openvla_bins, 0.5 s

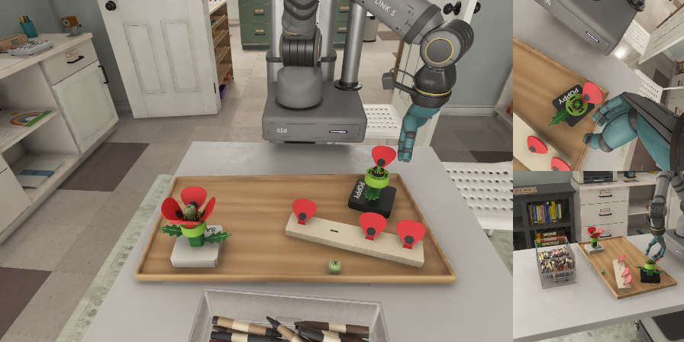R 302 -31 628, -16 98 12, 33 -6 94, 23, tips 13 21 104, 18 57 105, 3 57 105. Base. Camera 518, -5 -80 -59

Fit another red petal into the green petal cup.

129 202 117 128 125 122 74 128 128 128 128 128 128 128 128 128 128 128 128
